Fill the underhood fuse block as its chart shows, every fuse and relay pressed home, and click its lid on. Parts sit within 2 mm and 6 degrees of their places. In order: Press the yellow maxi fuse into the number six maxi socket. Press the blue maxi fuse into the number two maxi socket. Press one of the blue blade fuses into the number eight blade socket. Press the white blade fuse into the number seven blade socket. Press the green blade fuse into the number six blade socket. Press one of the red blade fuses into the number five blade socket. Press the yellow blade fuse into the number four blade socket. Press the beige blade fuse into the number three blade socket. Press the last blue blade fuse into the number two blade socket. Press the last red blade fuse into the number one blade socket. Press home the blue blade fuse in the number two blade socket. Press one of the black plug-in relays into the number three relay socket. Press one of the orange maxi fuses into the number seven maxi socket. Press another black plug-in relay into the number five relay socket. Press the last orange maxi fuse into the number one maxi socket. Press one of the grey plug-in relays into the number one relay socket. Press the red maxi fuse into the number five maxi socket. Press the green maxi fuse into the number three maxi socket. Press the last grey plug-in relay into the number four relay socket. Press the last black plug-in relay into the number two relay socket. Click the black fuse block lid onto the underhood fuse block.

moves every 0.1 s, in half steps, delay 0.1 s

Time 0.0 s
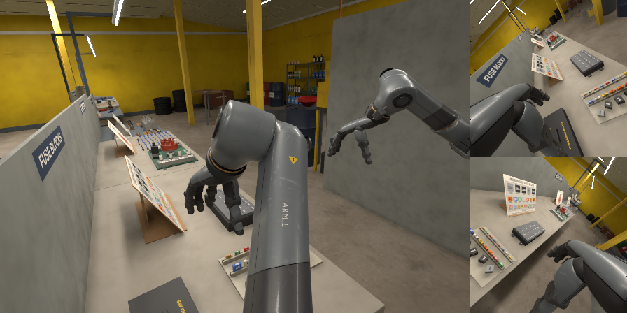C520 R586569431501600500438501578096t517487622i529606624m506607625r482607621e678562429 L488568354500600500563499422096t517513622i529394623m506393625r482393621e509573262

hold
R500498500 L500498500
R500490500e500490500 L500490500e500490500
R500480500e500480500 L500480500e500480500
R500470500e502470500 L502470500e500470500
R502462500e500464500 L502462500e500464500
R502452500e498458500 L500452500e500456502
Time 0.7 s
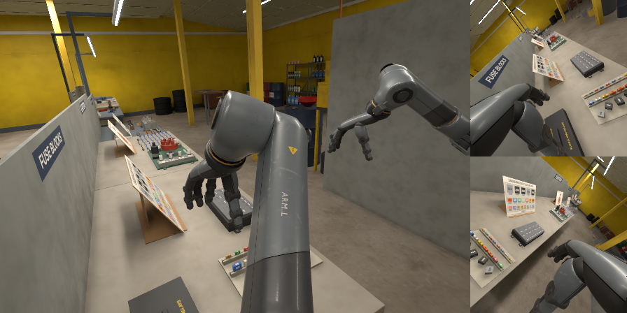C520 R586565431501600500438501578096t517487622i529606624m506607625r482607621e677559429 L488564354501600500563499422096t517513622i529394623m506393625r482393621e509569262

R500452498e496456500 L500450500e498456502
R500454498e498456500 L500454498e500458502
R500458500e500458500 L500460500e500458500
R500460500e500460500 L500460500e500458498
R500460500e500460500 L500458500e500460500
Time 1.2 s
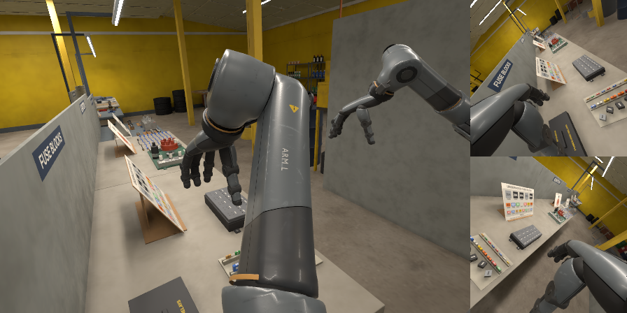C520 R586552431501600500438501578096t517487622i529606624m506607625r482607621e677547429 L488551354501600500563499422096t517513622i529394623m506393625r482393621e509557262

R500460500e500460500 L500460500e500462500
R500462500e502462500 L500464500e500462500
R500464500e500464500 L500464500e500464500
R500462500e500464500 L500462500e500464500
R500466500e500466500 L500464500e500466500
